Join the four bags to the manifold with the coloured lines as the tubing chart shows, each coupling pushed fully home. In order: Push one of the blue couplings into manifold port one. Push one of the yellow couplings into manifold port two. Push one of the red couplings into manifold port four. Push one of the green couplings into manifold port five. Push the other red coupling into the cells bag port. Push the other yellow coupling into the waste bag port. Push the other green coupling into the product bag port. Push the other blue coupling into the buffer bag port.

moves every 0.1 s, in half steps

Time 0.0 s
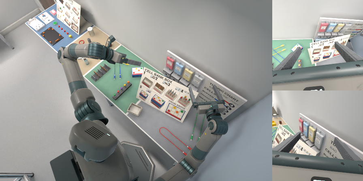C563 R578727365496529596600499504128e550774257 L477707406561573531568472432128e373704418

R498498497500500500478 L500498496500500500460
R483508499496496500500 L513502494499508498460
R458524505490492499500 L534510490497520495460
R428544510483486499500 L558534494495536489460e525588503
R403560514477480498500 L574562501495548484472e538648497
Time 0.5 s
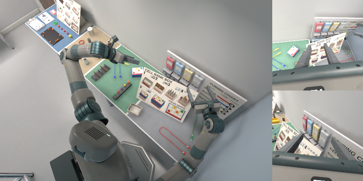C563 R570732366492535593600499509106e549774257 L483710405567571521557468425045e374709418

R384572515475474497500 L588586508495556482500e544674487
R367582514473468496500 L608598510495560482500e550646485
R356590508472462494500 L626600505498562485500e562602494
R352594502472460494500 L639596502498562489500e591576506
R353598496474458493500 L633592504496564493500e620570509
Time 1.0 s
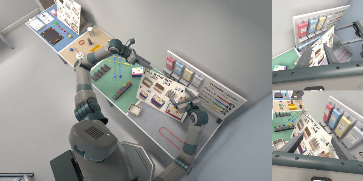C563 R542751369473553580594499533106e544777260 L507731408575565486516461409045e386736417

R353600492476456492500 L607584512493568497500e633564508
R355602488477454491500 L569574523491572501500
R354602483479452490500e465518513 L523562533490576506500
R356600478483450487500e464518514 L490550537491574508500
R356598475484448486500e461518517 L474546533492568510500
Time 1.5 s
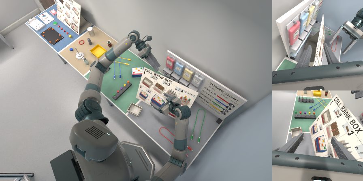C563 R512772367454567559578499562106e537782262 L517746414554564446471454416045e411744419

R355598473485448488500e462516519 L474544519494558509500e579478512
R358596474487450487500e460514523 L486542500495542508500e551476510
R366594476488454489500e459514521 L494536487499526506500e527478509
R382590482492462491500e458514520 L499522487e512488504
R408580490495472492500e462512515
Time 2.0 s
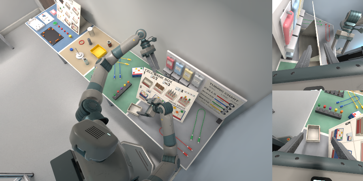C563 R484793362444575535554500584106e528785265 L515754415536564432453450428045e421741421

R435566499497482495500e468512509 L500500496
R461548501
R481526500
R493510500
hold
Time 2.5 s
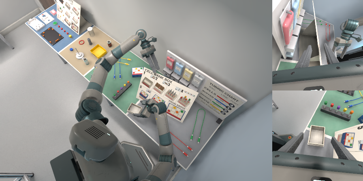C563 R477801363444577531549500587106e524787266 L515755415536564432453450427045e421741421

hold
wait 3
R500496496 L498496494
hold
R498496494
hold
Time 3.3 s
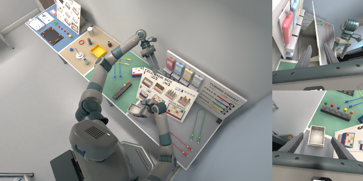C563 R477801363444577531549500587106e524787266 L515754414537564433453450427045e421741421

L498496497
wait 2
Le502492503
Le492476510
Le484458515
Le478448518
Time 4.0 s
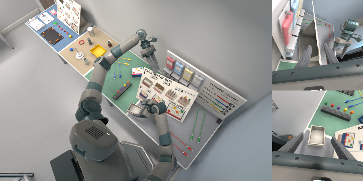C563 R477801363444577531549500587106e524788266 L515754414536564433453450427045e419737422

Le480446517
Le482446516
Le485448514
Le487448513
Le490452511
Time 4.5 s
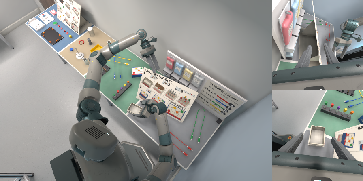C563 R477801363444577531549500587106e524787266 L515754414536564432453450427045e414726425

Le492454510
Le496454509
Le495454508
Le500456507
Le502458506
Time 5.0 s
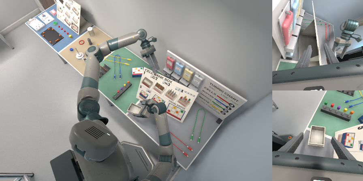C563 R477801363444577531549500587106e524788266 L515754414536564432453450427045e412716427

Le503460505
Le505464504
Le505462504
Le505460504
Le504460502
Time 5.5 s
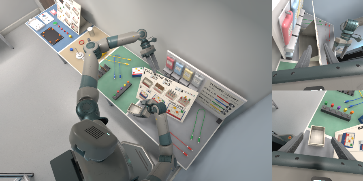C563 R477801362444577531549500587106e524788266 L515754414536564432453450427045e412707428

L499496498e507460503
Le509462504
Re498498501 Le512462500
hold
hold
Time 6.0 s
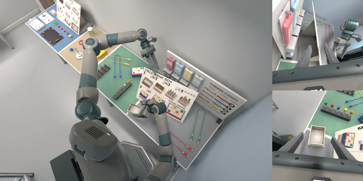C563 R477801362444577531549500587106e523787266 L515754414536564432453450427045e412699428

hold
hold
R497500499 L501500494
R490516504 L508512483
R481536507 L514526470501500502500
R474552512500498500500 L520538457
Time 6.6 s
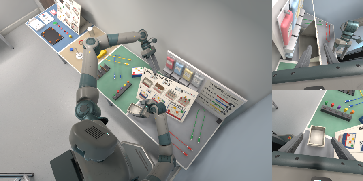C563 R476803363444577531549500587106e522788266 L516756413536564432453450427045e413699428

R471560514 L523544450
R472560515 L524544449e523510502
R471558514 L526542451
R476548511 L519532459
R483536506e478510502 L515524467
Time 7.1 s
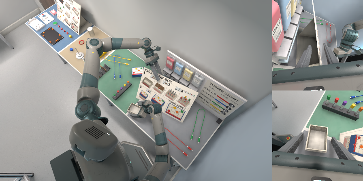C563 R470816367443577530548501588106e517790265 L521765403536564432453450427045e417702428

hold
R496508500 L502504489502500499500
hold
R499498498502500499467 L500498496502500499460
L501498497500500500460
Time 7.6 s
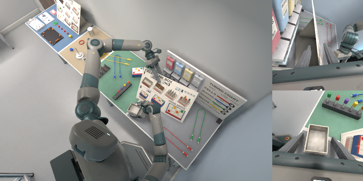C563 R469818368443577531548500588091e516791265 L522767401536565433453450427037e417702428

L501498497500500500463
hold
hold
hold
R495498492500508500500
R490496488500514500500
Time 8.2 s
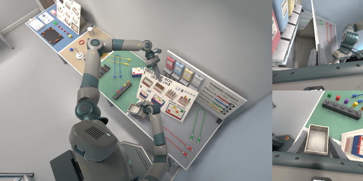C563 R469818367444577532549500587076e515792265 L522767401536565433453450427003e418702428

R484494482498522501500
R482494478498524501500
R479496478498526501500
R479498478500526500500
R483500480500524500500
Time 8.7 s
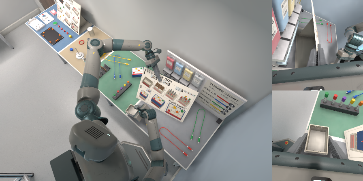C563 R465818364450577540563500578076e510797258 L522767401536565433453450427003e418702428

R487500482500520500500
R493500488
L501498497
hold
hold
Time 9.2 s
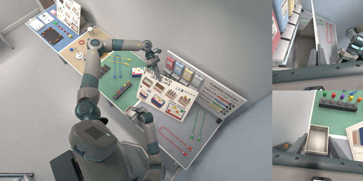C563 R463818362454577544570501572076e507799254 L522767401536565433453450427003e418702428

R499498498500500500528
hold
hold
hold
L492498498
L476498499500504500500
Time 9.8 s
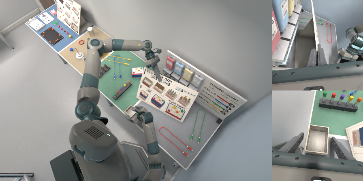C563 R463818362454577544570501572104e507799254 L522767401536565433453450427003e418702428

R503484493 L454498503500508500500
R510460486e508496505 L436498503500512500500
R518432477e517492508 L426498502500512500500
R524410466e524488511 L422498497500514500500
R519410448502500499500 L425496491500514500500
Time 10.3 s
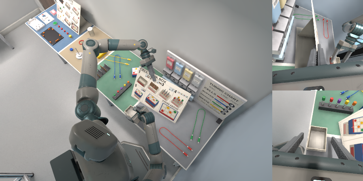C563 R466809359454577544570500572104e509798255 L510767402531565431448450430003e409702428

R509428421502502496500 L427496482500514500500
R495452399504504495500 L430496476500514500500
R484470389503504493500e525514435 L432496467500514500500
R481480399503504493500e532508439 L439496463500512500500
R485486417 L449498464500510500500
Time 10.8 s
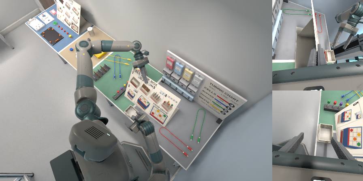C563 R466798340458577548572496570104e514800245 L496767397525565428442451435003e399703426

R490492443 L464498473498508501500
R494496468
L490498492
R500500496500500500500
hold
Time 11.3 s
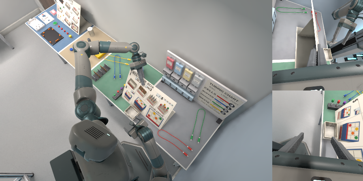C563 R465797334459578548572495569104e516800241 L492767394522565427440450437003e396703426

R498498497
hold
hold
L500498496500500500529
hold
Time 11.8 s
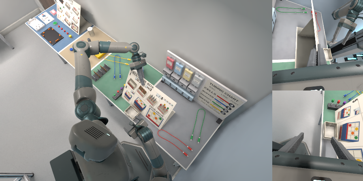C563 R464797333459577548572495569104e516800241 L491767394522565427440450437003e396703426

hold
hold
L496488509
L489470528
L484450550
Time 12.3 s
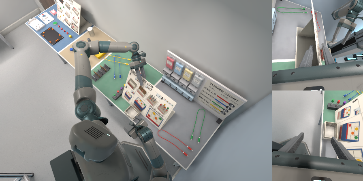C563 R464797333459577548572495569104e516800241 L491766396522565427440450437032e396703426

L480436565
L485432578503504498500e510480501
L498436591512508497500e532474506
L507470597522518493500e551476510
L508526595534530490500
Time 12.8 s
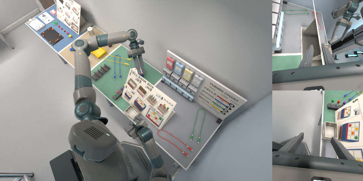C563 R464798333459577548572495569104e516800241 L489754413521568430437455437032e398699426

L485580585539538490500
L452614573536542489500
L418626564531540490500
L392620557529540489500
L375608558527542490500
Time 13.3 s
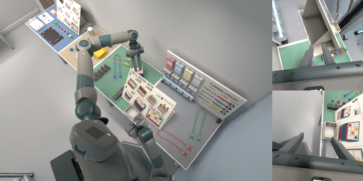C563 R464797334459577548572495569104e516800241 L479775429509582443418474449032e400702427

L366592557524544489500
L359580558523544488500
L356572560523542488500
L352564561522542486500
L352558561522540486500
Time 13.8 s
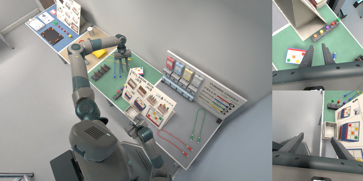C563 R464797333459577548572495569104e516800241 L450793442502590456404489474032e385705422

L362558555519536485500
L379560544516532488500
L408560527511524491500
L440556514508516495500
L469542503
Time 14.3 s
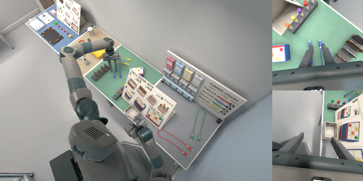C563 R464797333459577548572495569104e516800241 L426806451501593465400499495032e374705418

L487524499
hold
hold
hold
L498520489502504499500
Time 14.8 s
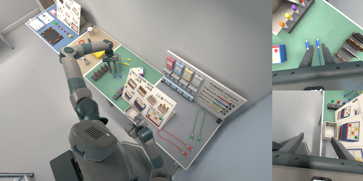C563 R464797333459577548572495569104e516800241 L425809451501594466400500496032e374706418

L499542484502506499500
L499558479
L500558481500504500500
L498548482
L498536485e517506508
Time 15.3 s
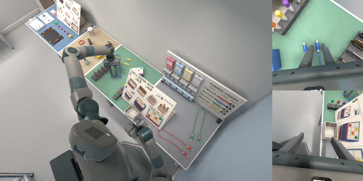C563 R464797334459577548572495569104e516800241 L425821448500594466400500500032e377708419

L499520491e512500504
hold
hold
L501502497500500500468
hold
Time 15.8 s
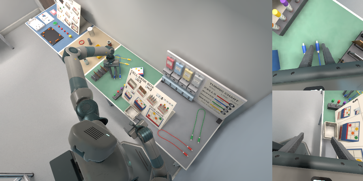C563 R464797333459577548572495569104e516800241 L425822447500594466400500499017e378708420

hold
hold
L498502497
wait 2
L500472500499498498500
L504440502497492499500
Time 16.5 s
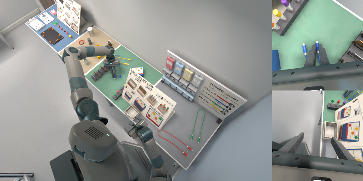C563 R464798334459577548572495569104e516800241 L425821448501594466400500499013e378708420

L512392511493480497500
L519360519492468495500
L524338527490456495500
L530328533489448493500
L534326538487440491500
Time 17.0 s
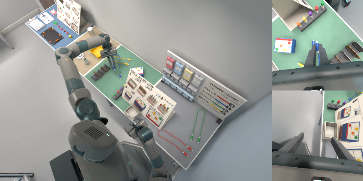C563 R464797333459577548572495569104e516800241 L429791453514592463404503472013e369704416

L537326543488438489500
L538324545487434487500
L535324544489434486500
L533322541490434485500e486496492
L531320537492434484500e483498492
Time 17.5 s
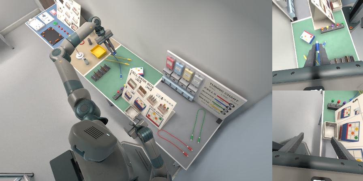C563 R464797333459577548572495569104e516800241 L437755463539587469428507431013e364701413

L526318531495436484500e483500492
L521316522495436484500e486496492
L514316510498440485500e486496492
L507316500498442485500e488496496
L499318487498446485500e492498495
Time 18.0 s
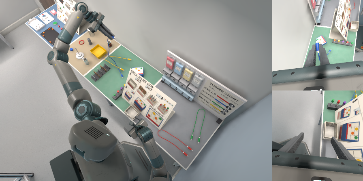C563 R464797333459577548572495569104e516800241 L440717467558581489466511407013e361701411

L493324474499448487500e499496498
L499338461499444491500
L513364454500440496500
L548436456499438506500
L579514464497442514500
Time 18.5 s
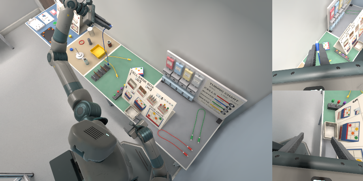C563 R464797333459577548572495569104e516800241 L443691460559579514508512401013e361699411

L600584475493452519500
L605620486493462519500
L600638489492472517500
L596644487492476517500
L593644479491478515500
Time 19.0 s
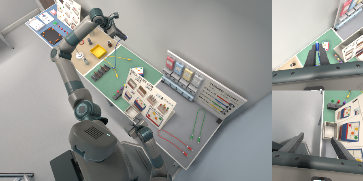C563 R464797334459578548572495569104e516800241 L465717457543588523532509406013e366698414

L593642472491478515500
L593642464491478513500
L595642459492478510500
Re499498503 L593640453493478507500e577504532
L592636444492478505500
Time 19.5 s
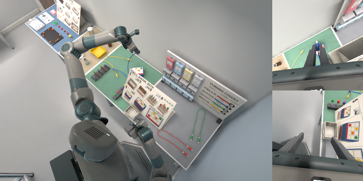C563 R464797334459578548572495569104e516800241 L485747450531592523546507411013e380699421

L591632438493478504500
L591632431494480502500
L589630424496480500500
L589628420494480499500
L588626418496480498500
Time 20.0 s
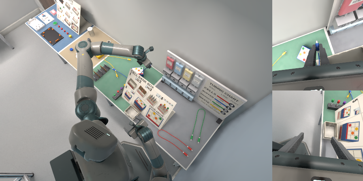C563 R464797333459578548572495569104e516800241 L504775436526594523559504419013e400703427

L588626418496480498500e618548511
L587624421496480498500e625552503
L584620428498482497500e623558496
L575610438498484497500e610558490
L564594452498488497500
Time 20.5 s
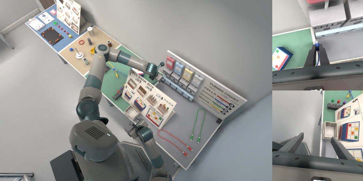C563 R465797333459577548572495569104e516800241 L522801421524594524569501428013e425715427

L548572472499490498500
L535552485
L522530493
hold
hold
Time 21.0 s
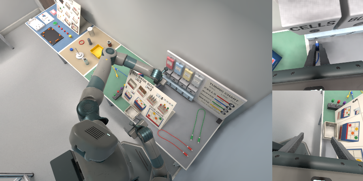C563 R464797334459577548572495569104e515800241 L528810419523594525572500430013e435721425

hold
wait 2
L503498501
L507498503
L509498506
L510498508
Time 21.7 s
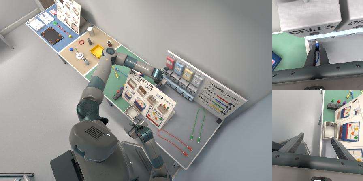C563 R464797333459577548572495569104e515800241 L530810420524594525572500430013e436721425

L511496510
L510496508
L511498507501500497500
L509498504
hold
hold
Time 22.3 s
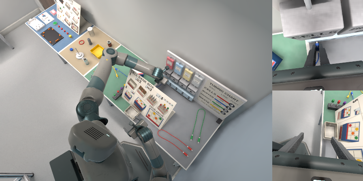C563 R464797333459577548572495569104e516800241 L530810421523594524572500431013e437721425

L511498507
L514496510
L517496513
L519496514
L519496514
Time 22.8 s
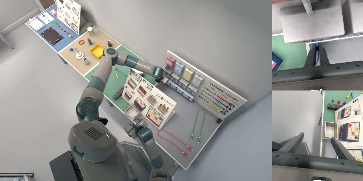C563 R464797333459577548572495569104e516800241 L531810422522595524572500431013e438721425

L516496511
hold
L513496509
L506498501
L498498494
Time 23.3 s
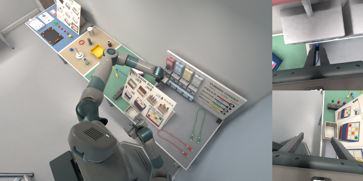C563 R464797333459577548572495569104e516800241 L531810422522594524572501431013e438721425

L497496492
hold
hold
hold
L500496493500500500519
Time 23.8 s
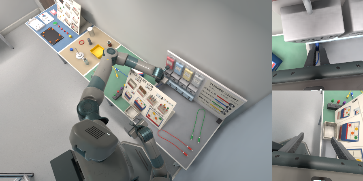C563 R465797334459577548572495569104e516800241 L531810422524594525572500431013e437722425

hold
L498496494
hold
L492484498500504500500
L481458500500508500500
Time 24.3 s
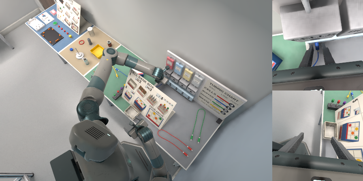C563 R464797333459577548572495569104e515800241 L531809422524594525571500430032e437721425

L456440516501520497500
L424442541501538497500e392456516
L397462570502556496500e354456512
L384486585501566494500e343460502
L383502588501570494500e354466493
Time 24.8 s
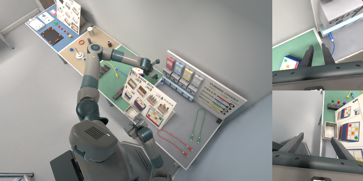C563 R464797333459577548572495569104e515800241 L513801433533593516545500411032e414713428

L388504581501566494500e374468488
L389504568502564496500
L386500556501562497500
L381496547501564497500
L376494540501566497500
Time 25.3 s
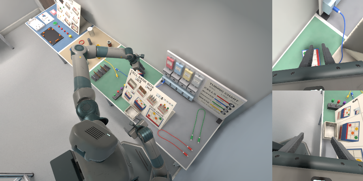C563 R464797333459577548572495569104e516801241 L489802447539592500500500400032e389708424

L370496535502568499500
L368498527500570500500
L366500521500572500500
L363500516500576500500
L364500513501578502500
